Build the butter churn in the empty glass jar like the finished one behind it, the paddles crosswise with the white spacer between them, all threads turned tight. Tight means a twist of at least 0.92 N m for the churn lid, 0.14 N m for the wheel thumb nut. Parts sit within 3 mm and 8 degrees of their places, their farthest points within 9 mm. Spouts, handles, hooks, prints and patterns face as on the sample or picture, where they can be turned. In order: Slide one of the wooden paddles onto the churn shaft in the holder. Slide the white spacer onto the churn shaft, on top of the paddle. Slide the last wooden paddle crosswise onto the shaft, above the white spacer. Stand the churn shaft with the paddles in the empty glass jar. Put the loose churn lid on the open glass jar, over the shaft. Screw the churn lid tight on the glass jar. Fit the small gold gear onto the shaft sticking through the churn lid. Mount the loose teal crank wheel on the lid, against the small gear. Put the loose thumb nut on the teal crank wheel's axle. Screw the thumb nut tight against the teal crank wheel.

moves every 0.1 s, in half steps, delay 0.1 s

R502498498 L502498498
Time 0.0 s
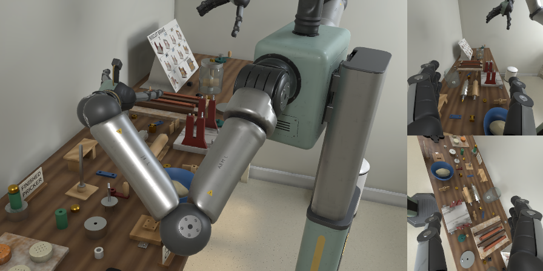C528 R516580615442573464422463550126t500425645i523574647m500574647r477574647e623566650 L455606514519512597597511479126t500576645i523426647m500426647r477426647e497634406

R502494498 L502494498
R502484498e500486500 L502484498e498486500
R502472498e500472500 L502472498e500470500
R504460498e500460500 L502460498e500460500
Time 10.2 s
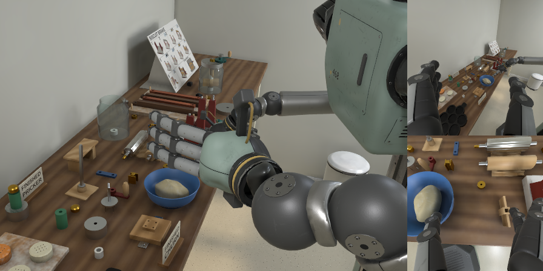C528 R503672548437577511517500598126t500425645i523601630m500573647r477601630e628618544 L501572387465512593593511534126t500576645i523426647m500426647r477426647e594600319

R502480502t500511500m500490500
R502498502t500510500m500489500
Rt500508500m500496500
Rt500506499m500496499
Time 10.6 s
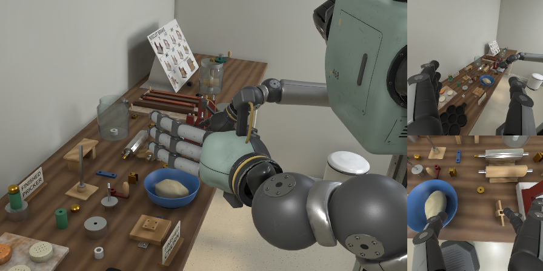C528 R503665549437577511517500599106t500437646i523601630m500561647r477601630e627617547 L501572387465512593593511534126t500576645i523426647m500426647r477426647e594600319

Rt500501500m500499500 B502505500
Rt500501501i500499500m500487501r500499500 B505516500
Rt500497500i500501499m500499500r500501499 B509529500
Rt500501500m500499500 B513541500
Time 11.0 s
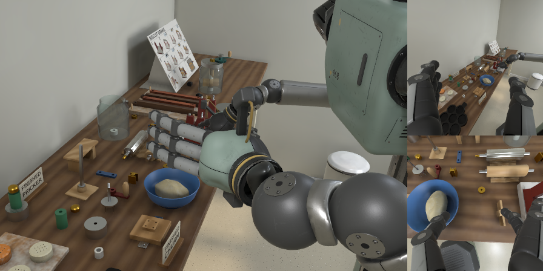C528 R503665548437577511517501599098t500441645i523601630m500557647r477601630e627617544 L501572387465512593593511534126t500576645i523426647m500426647r477426647e593600316

Rt500504500m500497500 B517550500
Rt500512501i500500499m500483500r500500499 B518556501
Rt500501499i500503498m500501499r500503498 B518556501
Rt500500499i500504497m500506499r500504497 B517553500
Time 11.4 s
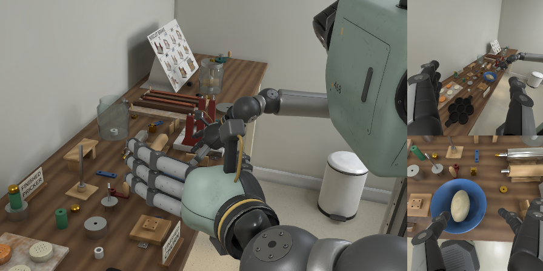C528 R498665528437577511517500599092t500442646i523600631m500552647r477600631e621617523 L496572366465512593593511534126t500576645i523426647m500426647r477426647e588600294

R503500508500500500500i500504496r500504496 B516547500
R503500508 B512537500
B509526500
B504513500
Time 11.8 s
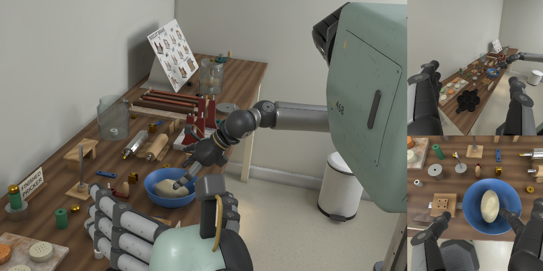C528 R491665502437577511517500599093t500443645i523602630m500554646r477602630e616617502 L490572340465512593593511534126t500576645i523426647m500426647r477426647e583600273

hold
hold
hold
hold
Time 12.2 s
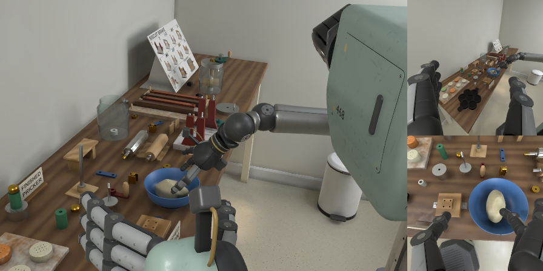C528 R491665500437577511517500599093t500444645i523602629m500555646r477602629e615617498 L490572339465512593593511534126t500576645i523426647m500426647r477426647e582600270

hold
hold
hold
hold
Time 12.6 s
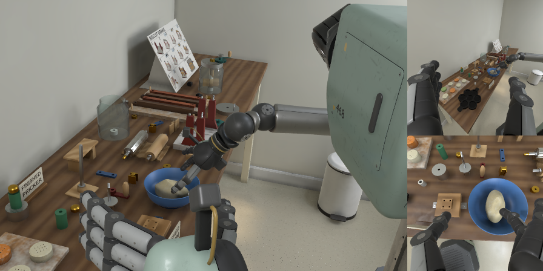C528 R491665500437577511517500599093t500444645i523602629m500555646r477602629e615617498 L489572338465512593593511534126t500576645i523426647m500426647r477426647e582600270

hold
R507500529500516500500
R513500555500536500500
R515500572500548500500
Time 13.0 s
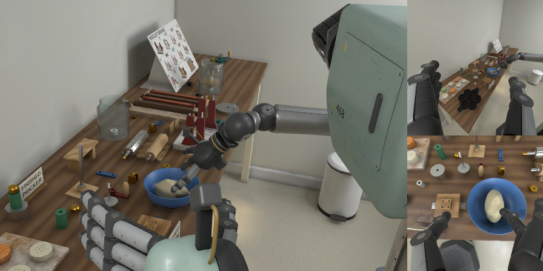C528 R491665500437577512518500598093t500444645i523602629m500555646r477602629e615618497 L489572338465512593593511534126t500576645i523426647m500426647r477426647e582600270

R517500580500554500500e496516474
R518500586500556500500e489512491
R517500592500556500500e479508510
R517500592500556500500
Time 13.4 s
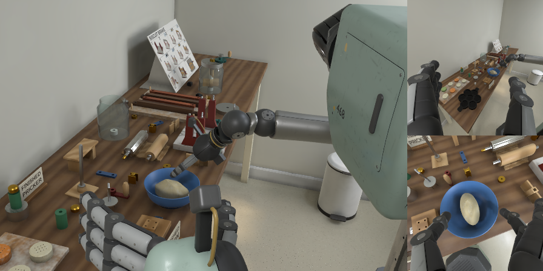C528 R494665519447577536557500582093t500444645i523602629m500555646r477602629e615621491 L489572338465512593593511534126t500576645i523426647m500426647r477426647e582600270

R518500590502558498500
R517504592502558498500
R515508592502556498500
R514516586502556498500
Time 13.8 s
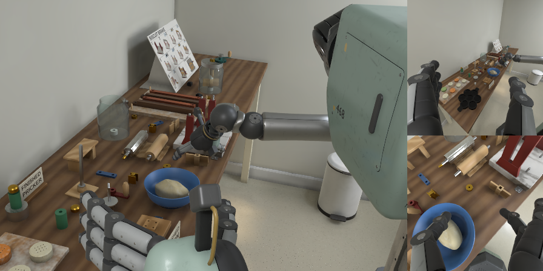C528 R498666540467577555586500551094t500444645i523602629m500555646r477602629e607621501 L489572338465512593593511534126t500576645i523426647m500426647r477426647e582600270

R512524582502556500500
R513532578502558500500
R511534571500556498500
R508530563500548498500
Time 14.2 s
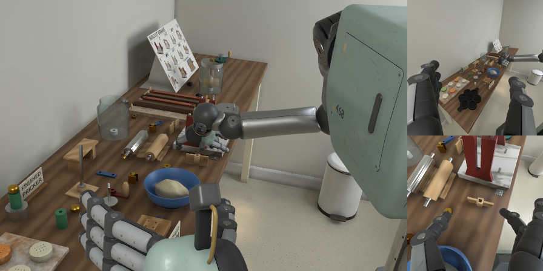C528 R501671558493577564600501510094t500444645i523602629m500555646r477602629e593619512 L489572338465512593593511534126t500576645i523426647m500426647r477426647e582600270

R507524549500536500500e438510502
R506512525500518500500
R503502506500506500500
hold
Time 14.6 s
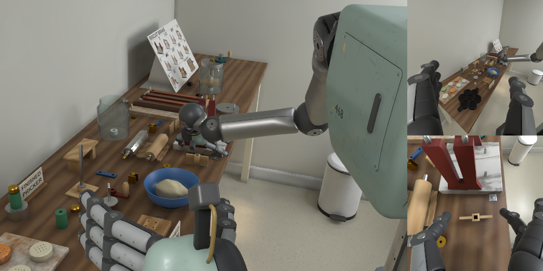C528 R503677568511577563598500482094t500444645i523602629m500555646r477602629e581621512 L489572338465512593593511534126t500576645i523426647m500426647r477426647e582600270

hold
hold
R500500500
hold
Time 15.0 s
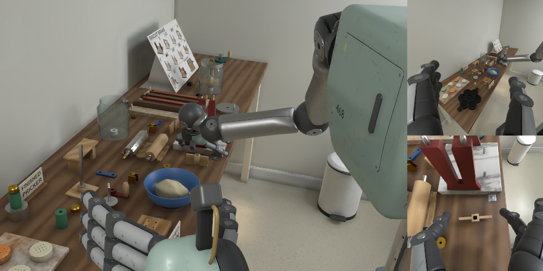C528 R503676568512577563598500482094t500444645i523602629m500555646r477602629e580621513 L490572338465512593593511534126t500576645i523426647m500426647r477426647e582600270

R500500498
hold
hold
hold
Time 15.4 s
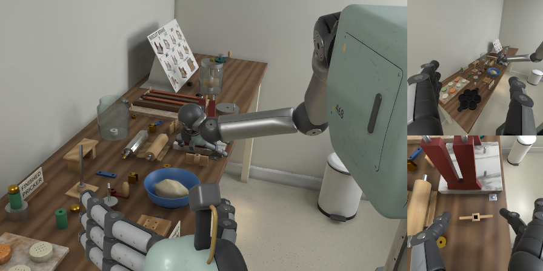C528 R503677568512577563598500482094t500444645i523602629m500555646r477602629e580621513 L489572338465512593593511534126t500576645i523426647m500426647r477426647e582600270

R500520500
R500540498
R500548496e483520472
R500542496
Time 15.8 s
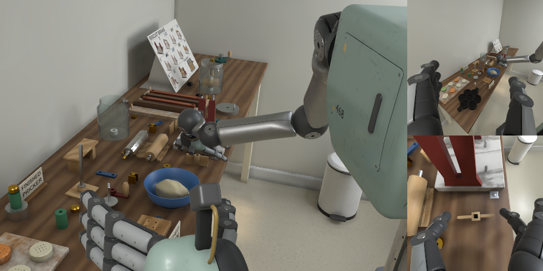C528 R503681568512577563598500482094t500444645i523602629m500555646r477602629e579622511 L489572338465512593593511534126t500576645i523426647m500426647r477426647e582600270

R502526496
hold
R504500500
hold
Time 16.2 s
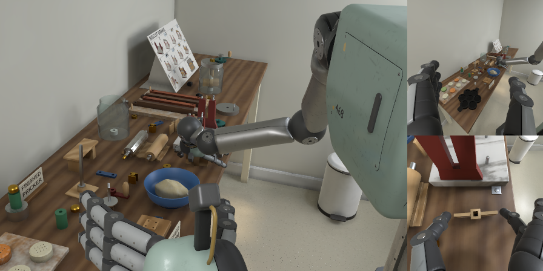C528 R503687568512577563598500482094t500444645i523602629m500555646r477602629e577625507 L489572338465512593593511534126t500576645i523426647m500426647r477426647e582600270

hold
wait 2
R502496500
hold
hold
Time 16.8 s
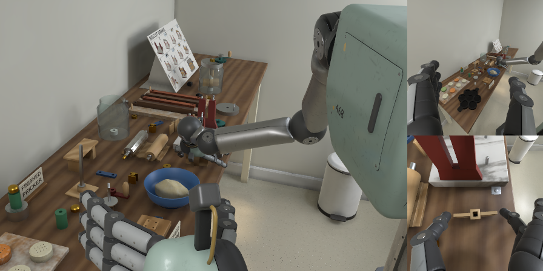C528 R503687568512577563598500482094t500444645i523602629m500555646r477602629e577625507 L489572338465512593593511534126t500576645i523426647m500426647r477426647e582600270

hold
R502500500t500506500m500496500
Rt500510500m500492500
Rt500512500m500489500
Rt500501500m500498500
Rt500503500i500498502m500491500r500498502
